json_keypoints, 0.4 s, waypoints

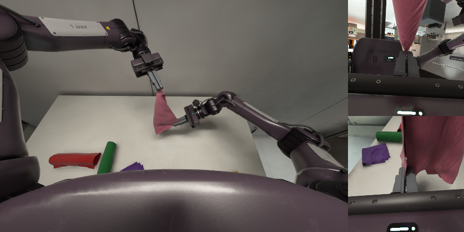R 429 -9 1074, -23 89 -41, 97 25 0, 2. L 458 56 1314, -80 -46 -38, 50 -87 0, 2. Base. Head 0 58. Camera 127 0 1640, 52 0 -85, 0 -100 0
{"right": {"points": [456.5, -115.2, 1122.5, 418.6, -11.7, 1073.9, 439.9, -6.3, 1073.8]}, "left": {"points": [554.4, 111.9, 1359.1, 463.8, 46.7, 1313.7, 452.7, 65.9, 1313.8]}, "base": [0.0, 0.0, 0.000], "head": [0.000, 1.013]}

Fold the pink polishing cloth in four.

{"right": {"points": [454.4, -118.2, 1126.3, 418.6, -14.9, 1075.6, 441.0, -9.5, 1075.9]}, "left": {"points": [550.7, 118.5, 1359.3, 463.5, 48.7, 1314.0, 450.9, 68.3, 1314.1]}, "base": [-0.2, -0.1, 0.000], "head": [0.000, 1.012]}
